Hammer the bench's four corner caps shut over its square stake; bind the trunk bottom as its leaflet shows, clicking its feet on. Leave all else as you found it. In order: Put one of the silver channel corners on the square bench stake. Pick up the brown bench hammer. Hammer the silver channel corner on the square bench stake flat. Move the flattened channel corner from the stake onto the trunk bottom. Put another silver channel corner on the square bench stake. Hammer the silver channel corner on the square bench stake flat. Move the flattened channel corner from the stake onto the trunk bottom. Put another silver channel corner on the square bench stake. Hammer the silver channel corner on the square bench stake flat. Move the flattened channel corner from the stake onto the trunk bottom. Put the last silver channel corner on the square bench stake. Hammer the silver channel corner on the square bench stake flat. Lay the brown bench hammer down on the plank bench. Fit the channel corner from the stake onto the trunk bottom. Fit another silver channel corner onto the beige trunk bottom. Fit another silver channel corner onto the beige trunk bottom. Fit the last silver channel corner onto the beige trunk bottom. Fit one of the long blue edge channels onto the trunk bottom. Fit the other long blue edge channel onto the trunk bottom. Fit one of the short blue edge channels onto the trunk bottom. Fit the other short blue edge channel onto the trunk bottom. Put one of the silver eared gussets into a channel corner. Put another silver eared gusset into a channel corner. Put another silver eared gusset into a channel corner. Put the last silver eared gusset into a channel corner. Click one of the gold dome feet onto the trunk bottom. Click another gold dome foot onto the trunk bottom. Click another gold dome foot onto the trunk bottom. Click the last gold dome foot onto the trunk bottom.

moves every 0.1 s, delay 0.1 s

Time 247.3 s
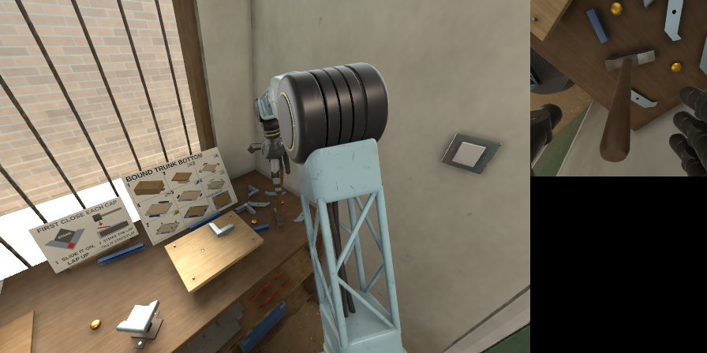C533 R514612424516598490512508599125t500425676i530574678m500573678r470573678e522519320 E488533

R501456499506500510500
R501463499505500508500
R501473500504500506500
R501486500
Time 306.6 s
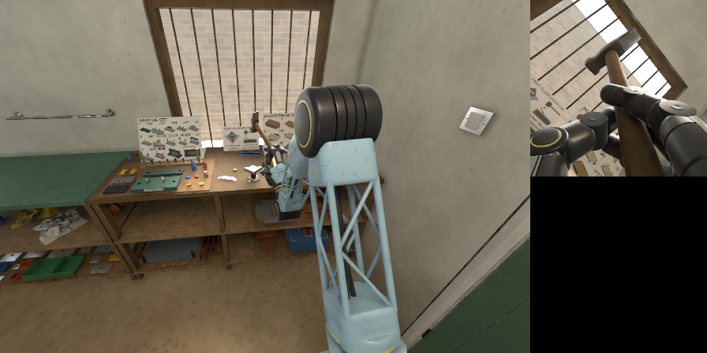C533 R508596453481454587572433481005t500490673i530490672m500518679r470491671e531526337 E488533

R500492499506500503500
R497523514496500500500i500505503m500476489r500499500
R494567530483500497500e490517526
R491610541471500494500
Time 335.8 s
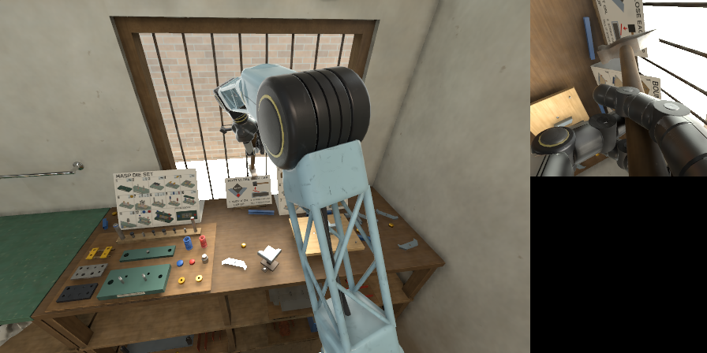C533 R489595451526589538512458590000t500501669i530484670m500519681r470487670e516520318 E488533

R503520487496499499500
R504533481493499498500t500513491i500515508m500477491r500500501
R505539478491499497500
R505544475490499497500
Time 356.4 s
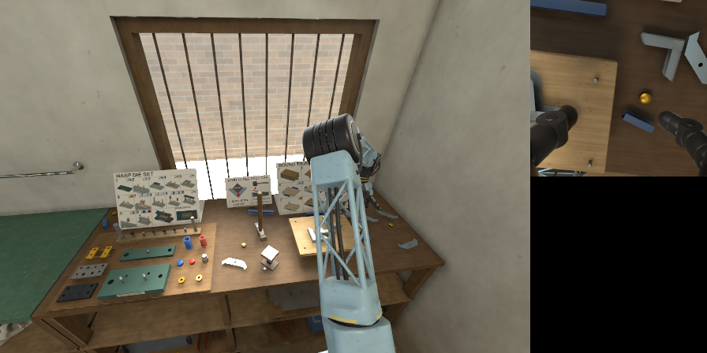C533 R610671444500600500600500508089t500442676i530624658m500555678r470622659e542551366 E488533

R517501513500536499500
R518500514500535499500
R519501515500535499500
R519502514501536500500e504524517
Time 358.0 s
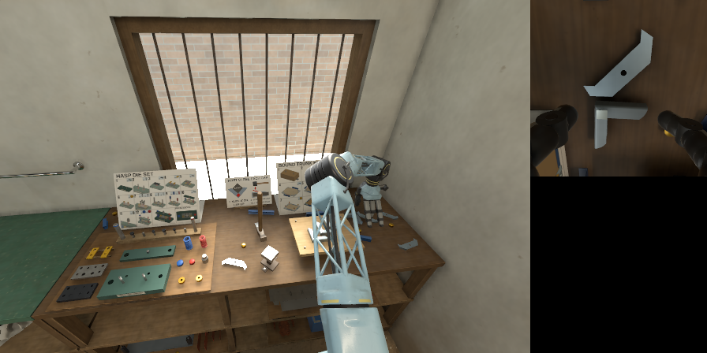C533 R632691461499600500512500401089t500442676i530624658m500555678r470622659e551587387 E488533

hold
hold
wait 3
R500499499
hold
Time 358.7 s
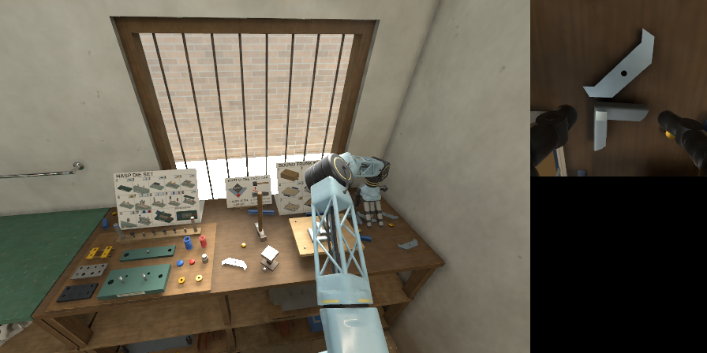C533 R632691461500600500513500401089t500442676i530624658m500555678r470622659e551588387 E488533

hold
hold
R498509499500501500500
R496518498
R495522498500501500500
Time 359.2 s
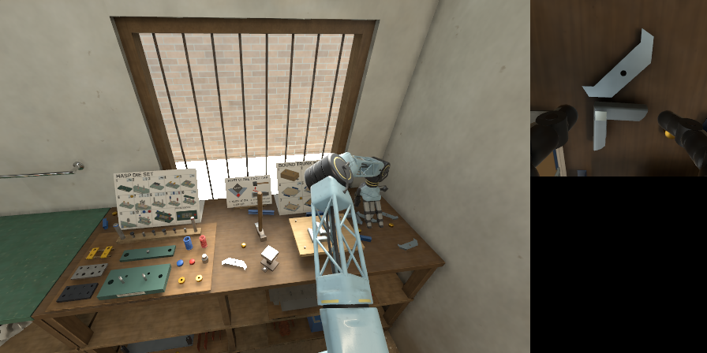C533 R632693461500600500512500401089t500442676i530624658m500555678r470622659e551589388 E488533

R497517498
R498514499
R500512500
R500507500
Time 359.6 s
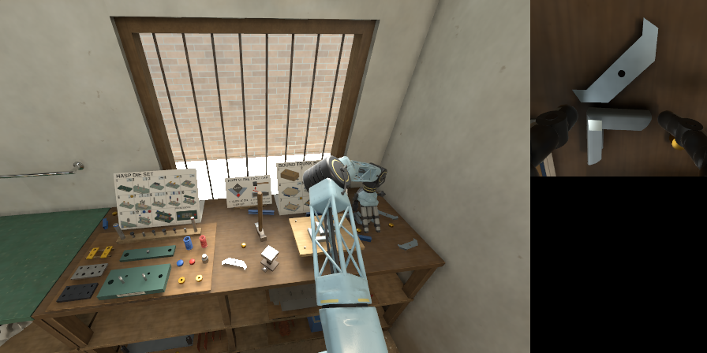C533 R631700460500600500511500401089t500442676i530624658m500555678r470622659e550591388 E488533

Rt500501500m500498500r500502498
Rt500505500m500495500
Rt500508500m500491500
R500500500t500511500m500495500r500503497
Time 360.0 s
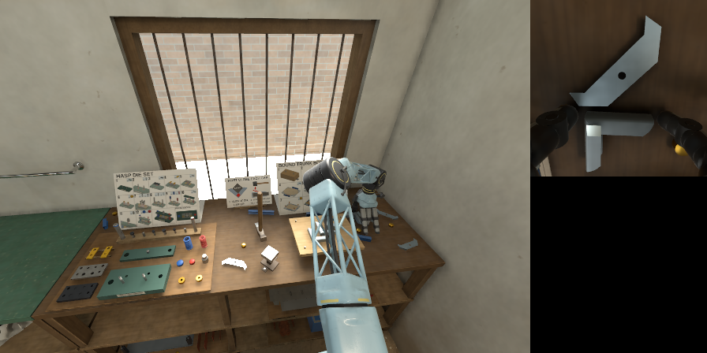C533 R631702460500600500511500401084t500444676i530624658m500552678r470621660e551591388 E488533

Rt500505500m500495500
Rt500505500m500495500
Rt500501500i500501499m500497500
Rt500504499i500499501m500493499r500502498
Rt500507499i500495505m500488499r500497502
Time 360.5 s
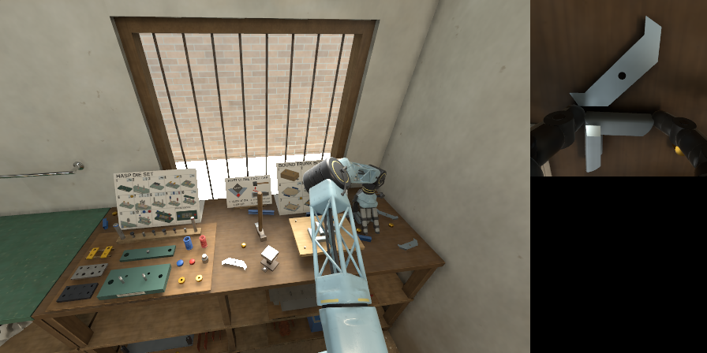C533 R631702460500600500511500401074t500451676i530623658m500547678r470621660e551591388 E488533

Rt500508499i500491507r500494505
R500499500t500509499i500492507m500487498r500493505
R500495500i500492506r500495503
R500489500i500492505r500496503
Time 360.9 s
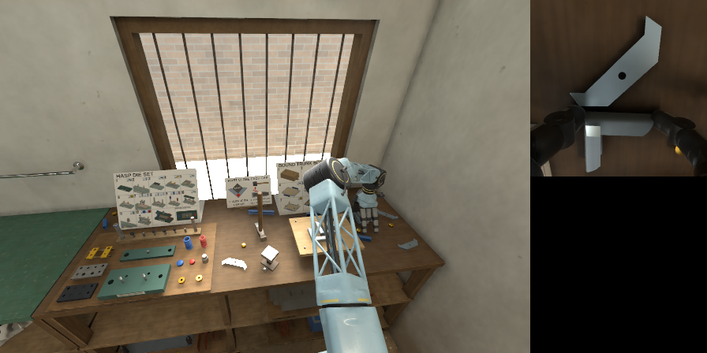C533 R631702460500600500511500401071t500452676i530615665m500546678r470612667e551591388 E488533

R500484500i500492505r500493504
R499481500i500492505r500493504e496494498
R499472499i500492505r500496502
R497462496499499500500i500493504r500495503
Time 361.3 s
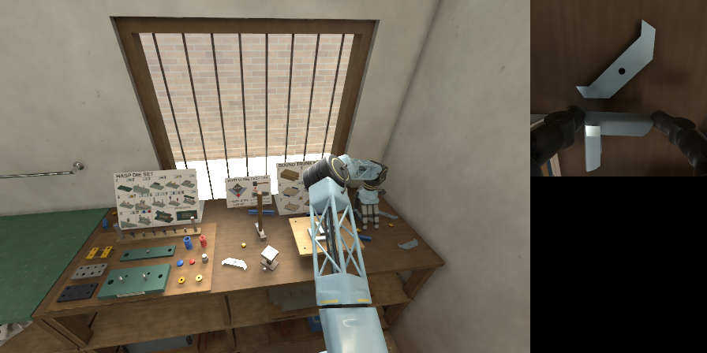C533 R630693460500600500511500401071t500452676i530603673m500546678r470604672e549587387 E488533

R491452489500492500500i500496502r500495503
R481452481500483500500
R469459471500474500500i500498501r500498501
R462471462499467500500e466451471
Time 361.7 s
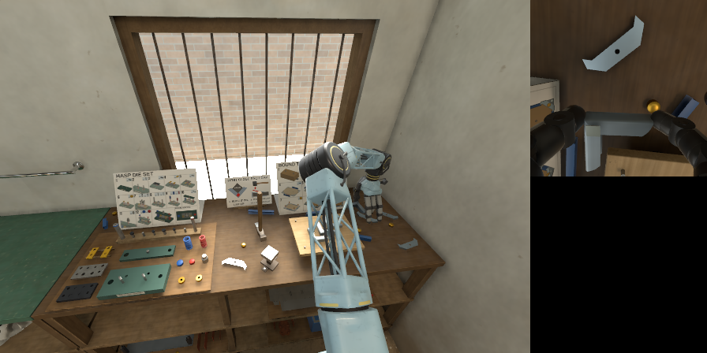C533 R624674453500600501532501405071t500452676i530599675m500546678r470600675e542570379 E488533

R458485460499464500500e467455470
R457494461498463500500
R459499463498463500500
R460500465499462500500
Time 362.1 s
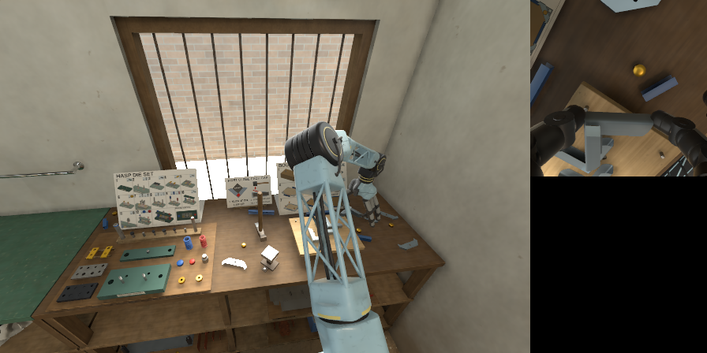C533 R607670437500600501575500434071t500452676i530598675m500546678r470599675e530552366 E488533

R461500467499462501500
R462500469499463501500
R463500471499464500500
R463500472499464500500
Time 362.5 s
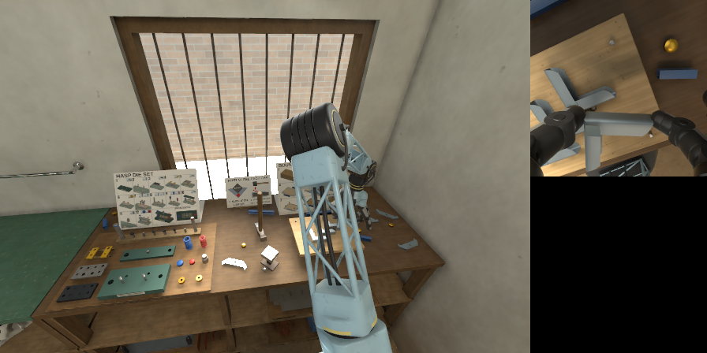C533 R593671425500600501597500476071t500452676i530598675m500546678r470599675e527541355 E488533

R463499473499463500500e495476470
R464500474499463500500
R463500474499463501500
R463500475499464501500
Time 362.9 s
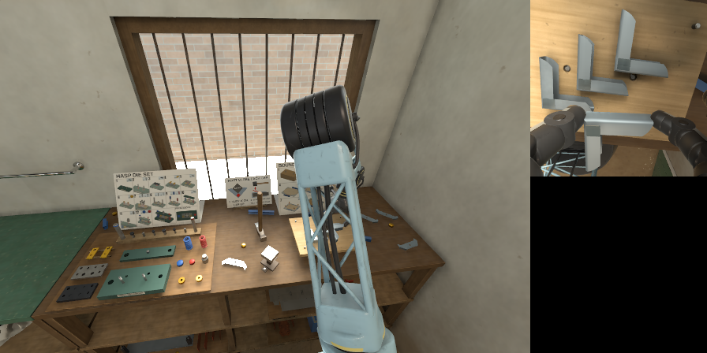C533 R579671414501600501596499529071t500452676i530598675m500546678r470599675e526530341 E488533

R464499476499464500500
R462500477499463500500
R462500477499463501500
R462500478499464501500
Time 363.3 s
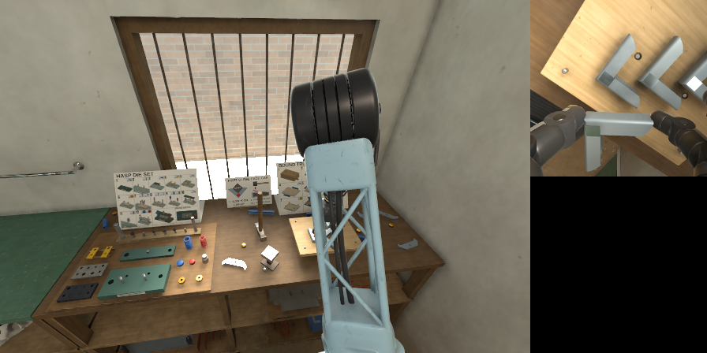C533 R561671403500600500563499578071t500452676i530598675m500546678r470599675e528521327 E488533

R460499478499464500500
R459499478499464500500
R458500479500464501500
R457500480500463501500
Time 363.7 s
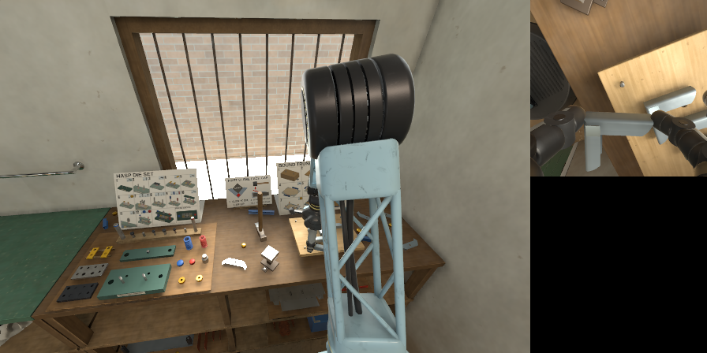C533 R547671394501600500521499598071t500452676i530598675m500546678r470599675e528517319 E488533

R455500480499463501500
R453500480499464500500
R450500481499464500500
R448501481499464501500
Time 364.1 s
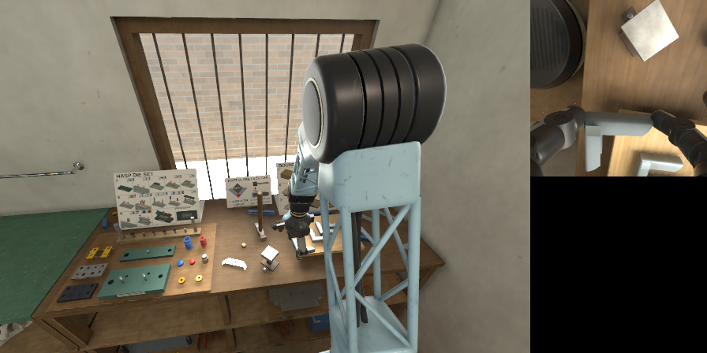C533 R528671386501600500469500595071t500452676i530598675m500546678r470599675e528514311 E488533

R445505482499465501500e488500494
R447513484500467501500
R456524488500473501500
R472532492500481501500
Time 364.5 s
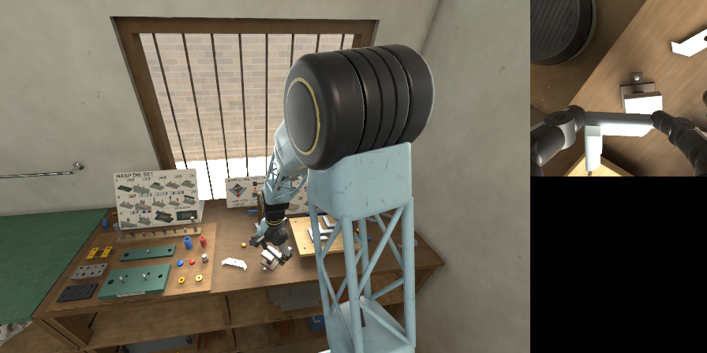C533 R504676378501600501425500566071t500452676i530598675m500546678r470599675e522515310 E488533

R487532497499490501500
R496527499
R500516500
R501506500
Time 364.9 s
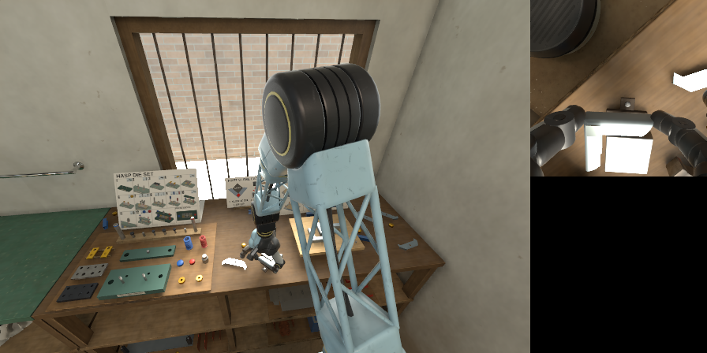C533 R500687377500600499419501558071t500452676i530598675m500546678r470599675e517519319 E488533

hold
hold
hold
hold
R500500504502501499500
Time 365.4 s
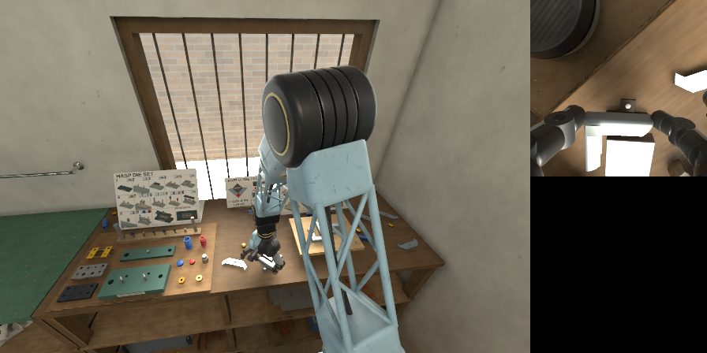C533 R500687377500600500419500559071t500452676i530598675m500546678r470599675e518519319 E488533

R500500507503501499500
R499500508503501499500
R499500509
R499500509
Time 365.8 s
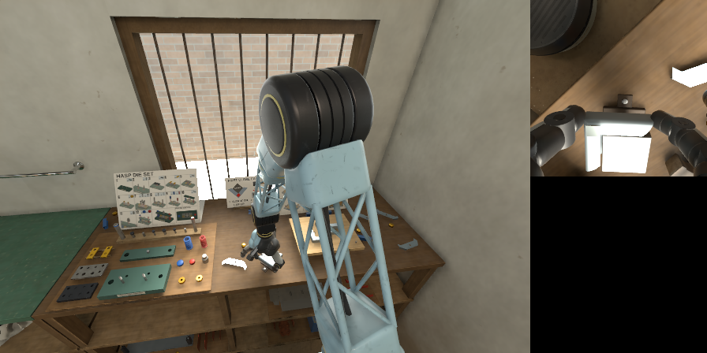C533 R500687380501600503420499560071t500452676i530598675m500546678r470599675e516520319 E488533

R499500510
R499500511
R499500511
R499500507
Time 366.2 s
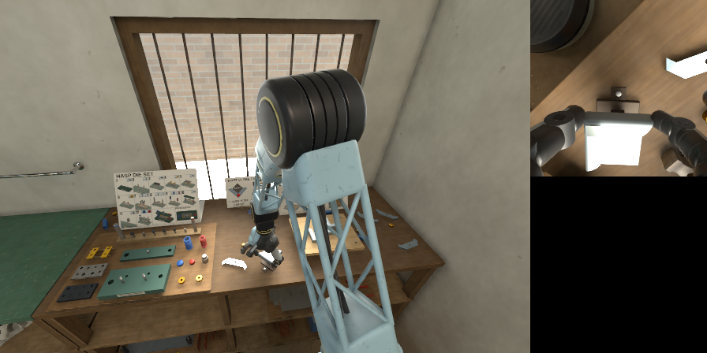C533 R500687384501600503420499560071t500452676i530598675m500546678r470599675e515521321 E488533

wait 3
Rt500507499i500499500m500490499r500499500
Rt500505500m500494500
Rt500502500i500501500m500498500
Rt500499500i500501500m500500499r500501500
Rm500501500
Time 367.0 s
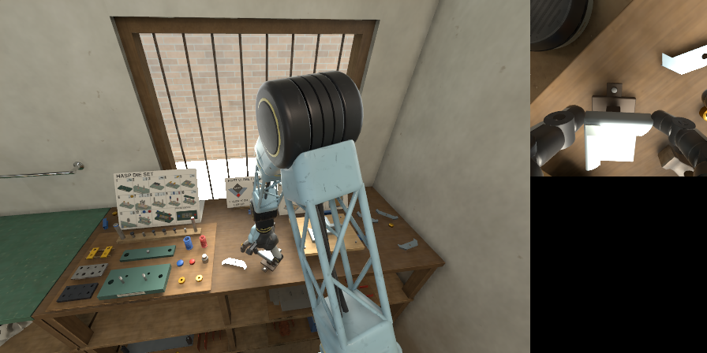C533 R499687385501600503420499560074t500450676i530598675m500547678r470599675e515521322 E488533

Rt500499500
Rt500499500m500501500
Rt500497500m500502500
Rt500493500i500509495m500506500r500508495
Rt500493500i500514491m500507500r500514491
Rt500495500i500515491r500519487
Rt500498500i500514490r500515489
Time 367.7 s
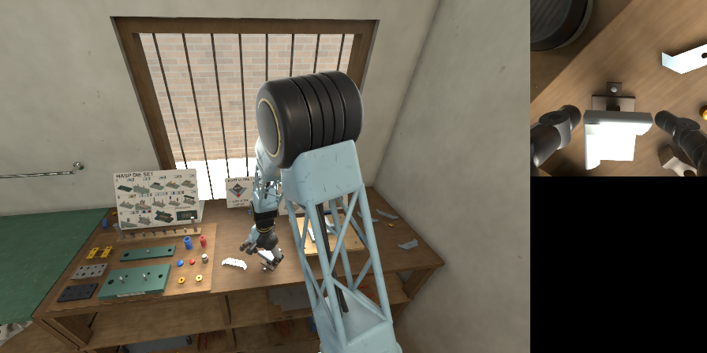C533 R499687385501600503420499560087t500444676i530608670m500553678r470609669e515521322 E488533

Ri500512490r500511491
R500499500i500508493r500507494
R500492500
R500485500i500507494
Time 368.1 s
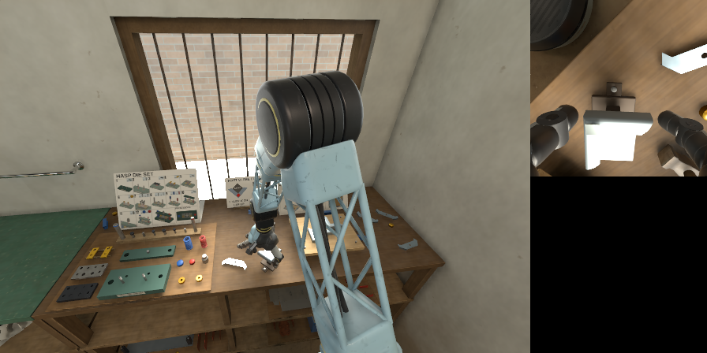C533 R499687385501600503420499560089t500443676i530618663m500555678r470622659e515521322 E488533

R500482499
R500484500i500505496
R500490500i500502498
hold
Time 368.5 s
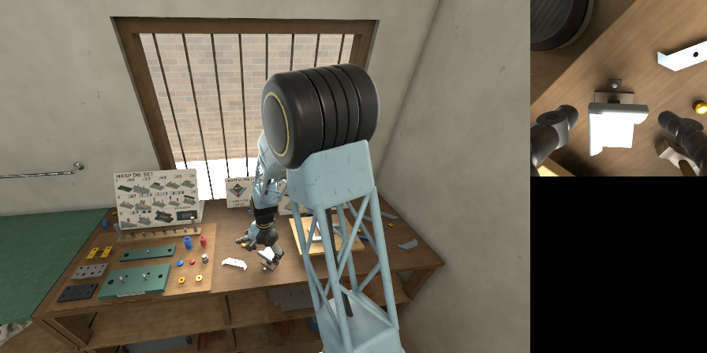C533 R499680385501600503420499560089t500443676i530624658m500555678r470624657e518518316 E488533

R501500500
hold
hold
hold
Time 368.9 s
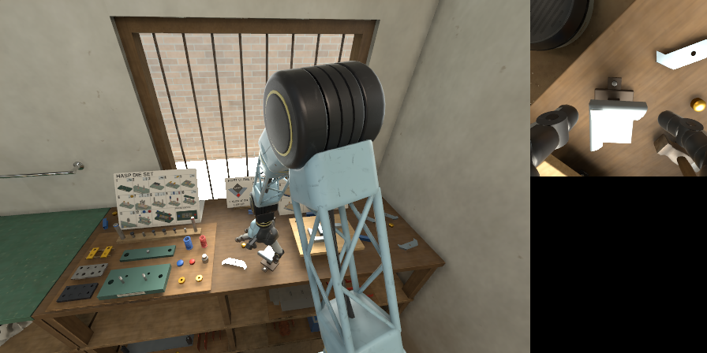C533 R499680385501600503420499560089t500443676i530624657m500555678r470624657e518518316 E488533

R500489497
R501478494
R501468491
R502466490
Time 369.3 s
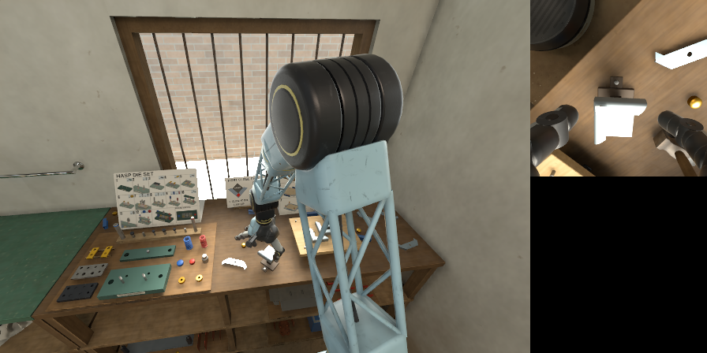C533 R500674383501600503420499560089t500443676i530624657m500555678r470624657e520516312 E488533

R501469492
R501477493
R500488497
hold
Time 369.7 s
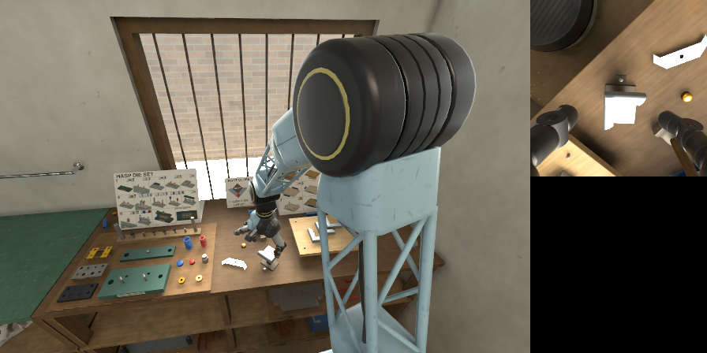C533 R500662380501600504420498560089t500443676i530624657m500555678r470624657e527511301 E488533

hold
hold
hold
hold
Rt500494502i500496504m500505502r500496504
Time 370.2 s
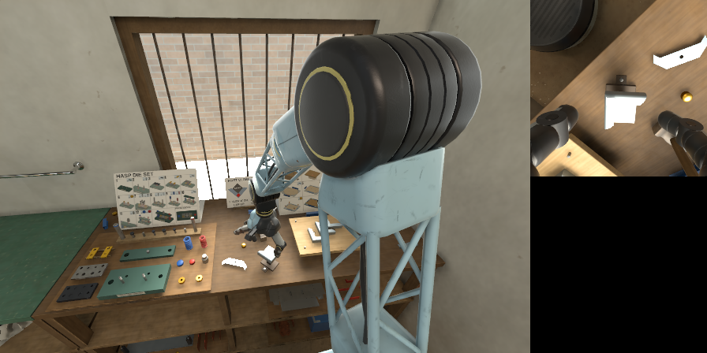C533 R500662380501600503420499560089t500443676i530624657m500555678r470624657e527511301 E488533

Rt500485503i500485511m500516503r500485511
Rt500472502i500476516m500527501r500475517
Rt500474500i500475515m500528499r500472516
Rt500478497i500480510m500518498r500480510
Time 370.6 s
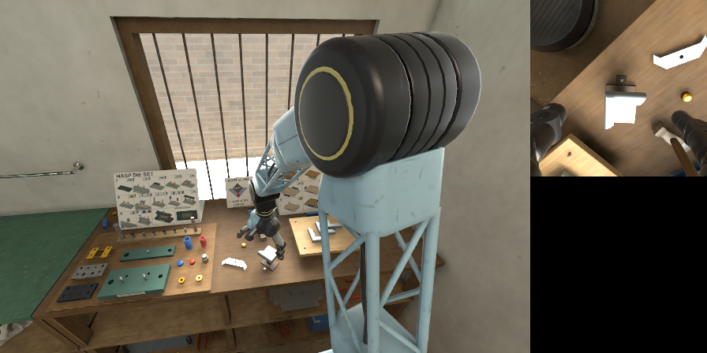C533 R500662380501600503420499560140t500418679i530602672m500582680r470601673e527511301 E488533

Rt500489497m500509498
hold
Ri500498501
R500498500t500500499i500497501m500499500r500497501
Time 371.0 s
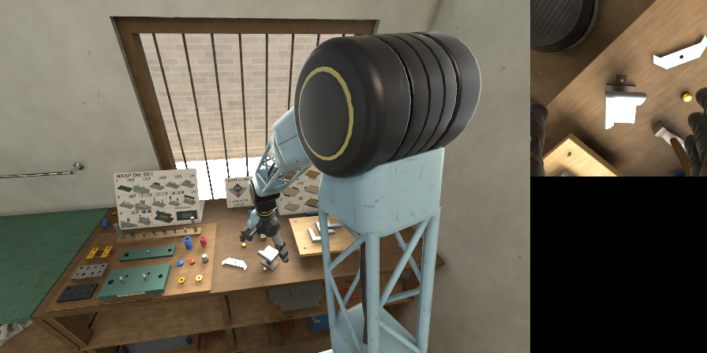C533 R500662380501600503420499560152t500408676i530591677m500590678r470591678e527511301 E488533

R500487500t500504500i500493501m500495500r500494501
R500474500t500508500i500491500m500492500r500491500
R500465500t500510500i500490500m500490500r500490500
R500463500t500510499i500490499m500490499r500490499
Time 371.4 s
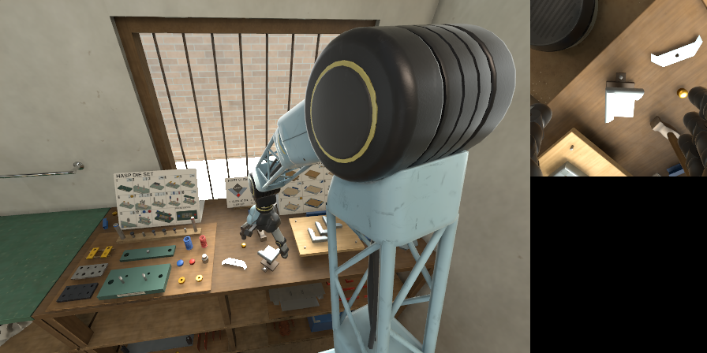C533 R500653380501600503420499560142t500416677i530581678m500581679r470581679e530509295 E488533

R500462501t500508500i500490500m500490500r500490500
R500462501t500507500i500490500m500490500r500490500
R500462502t500506500i500489500m500490500r500490500
R499463503t500507499i500489500m500489500r500489500
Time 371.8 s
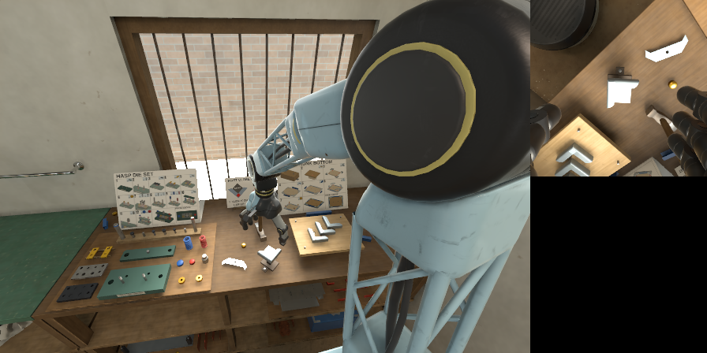C533 R500637380501600504420498560120t500425677i530568678m500568678r470568678e536507287 E488533

R500462504499501499500t500507499i500489500m500489500r500489500
R500462505499502500500t500508500i500489500m500489500r500489500
R500463506499504500500t500509500i500489500m500489500r500489500
R499463506499506500500t500510500i500488500m500488500r500488500
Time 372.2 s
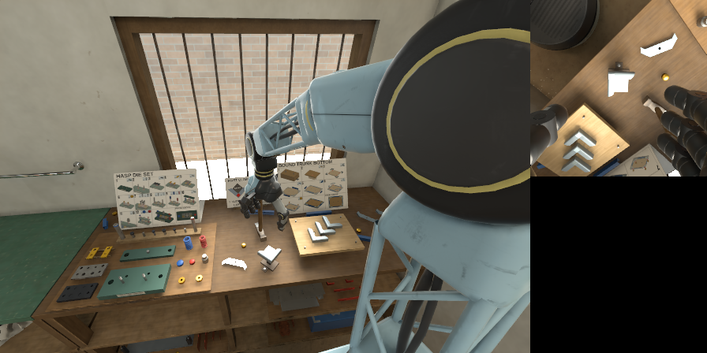C533 R500622382501600503422499562098t500434676i530554678m500555678r470555678e540506282 E488533

R499463507499508500500t500510500i500488500m500488500r500488500
R499463509500508500500t500510500i500488500m500488500r500488500
R499464512500509500500t500510500i500495500m500495500r500495500
R499465514499509500500t500510500i500495500m500495500r500495500
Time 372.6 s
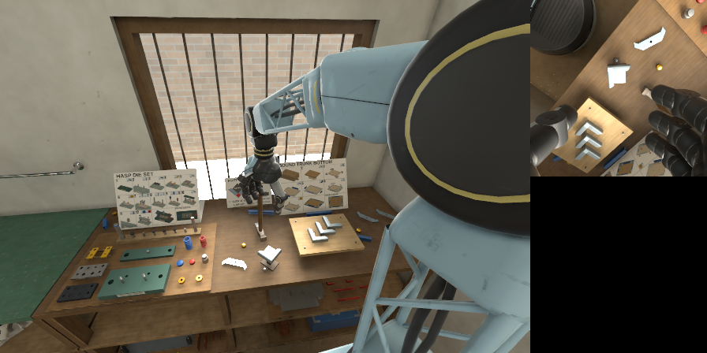C533 R499608385501600503428499569076t500443676i530542678m500542678r470542678e541506281 E488533

R498466517499509500500t500510500m500496500r500496500
R498468520499509500500t500511500r500497500
R497473525500510500500t500502500i500498500r500498500
R497479530500510500500t500510498i500493499m500493499r500494499
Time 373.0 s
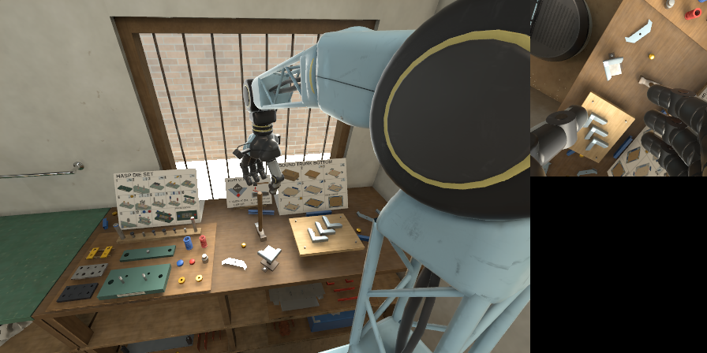C533 R499594392501600501438499578061t500455676i530539678m500539678r470539678e539507284 E488533

R496487534499510500500t500502500i500499500m500499500r500499500
R496494537499510500500t500502500
R496499539500509500500t500501500i500503500m500503500e478509532
R496501539500509501500t500502500
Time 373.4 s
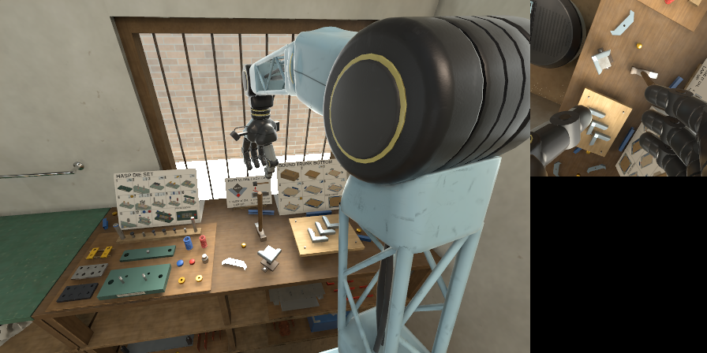C533 R497589406501600500450500587056t500458676i530537678m500537678r470537678e533509295 E488533

R495501538500508501500i500501500r500501500
R496502538501508500500
R496503538501508500500
R496504536501507500500
